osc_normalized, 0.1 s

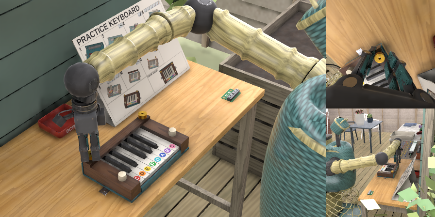R 605 279 90, -1 0 -100, 68 -73 -1, 34. Camera -189 1017 1049, 47 -64 -61, -80 -60 0

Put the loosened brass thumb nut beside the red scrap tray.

[0.000, 0.000, 0.000, 0.001, 0.000, -0.299, 0.39]
